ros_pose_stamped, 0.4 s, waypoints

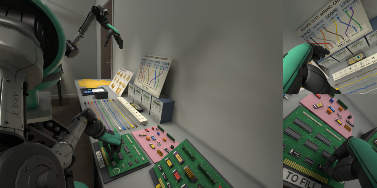R 263 -179 41, -1 -2 -100, 99 -14 -1, 0, tips 15 40 124, 17 51 126, 7 43 69, -10 41 61, -21 40 55. L 450 264 498, 0 0 -100, -100 0 0, 96, tips 15 12 123, 21 -106 124, 4 -106 125, -13 -107 122, -28 -104 102. Base. Camera 79 -610 478, 56 77 -31, 82 -57 9
right_pose: {position: {x: 0.2626, y: -0.1791, z: 0.0413}, orientation: {x: 0.754, y: 0.657, z: -0.008, w: 0.004}}
right_gripper: {position: 0.0000}
right_thumb: {thumb_x: 0.0149, thumb_y: 0.0398, thumb_z: 0.1245}
right_index: {index_x: 0.0169, index_y: 0.0513, index_z: 0.1255}
right_middle: {middle_x: 0.0065, middle_y: 0.0433, middle_z: 0.0690}
right_ring: {ring_x: -0.0099, ring_y: 0.0408, ring_z: 0.0612}
right_little: {little_x: -0.0214, little_y: 0.0402, little_z: 0.0553}
left_pose: {position: {x: 0.4503, y: 0.2640, z: 0.4983}, orientation: {x: 0.707, y: -0.707, z: -0.001, w: 0.002}}
left_gripper: {position: 0.0960}
left_thumb: {thumb_x: 0.0150, thumb_y: 0.0120, thumb_z: 0.1231}
left_index: {index_x: 0.0211, index_y: -0.1057, index_z: 0.1242}
left_middle: {middle_x: 0.0040, middle_y: -0.1062, middle_z: 0.1253}
left_ring: {ring_x: -0.0125, ring_y: -0.1069, ring_z: 0.1215}
left_little: {little_x: -0.0281, little_y: -0.1044, little_z: 0.1022}
base: {forward: 0.0000, left: 0.0000, turn_left: 0.000}

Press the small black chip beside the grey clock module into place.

right_pose: {position: {x: 0.2625, y: -0.1794, z: 0.0369}, orientation: {x: 0.754, y: 0.657, z: -0.005, w: 0.004}}
right_thumb: {thumb_x: 0.0157, thumb_y: 0.0438, thumb_z: 0.1233}
right_index: {index_x: 0.0175, index_y: 0.0462, index_z: 0.1236}
right_middle: {middle_x: 0.0065, middle_y: 0.0433, middle_z: 0.0689}
right_ring: {ring_x: -0.0100, ring_y: 0.0409, ring_z: 0.0609}
right_little: {little_x: -0.0211, little_y: 0.0397, little_z: 0.0554}
left_pose: {position: {x: 0.4505, y: 0.2640, z: 0.4983}, orientation: {x: 0.707, y: -0.707, z: -0.001, w: 0.002}}
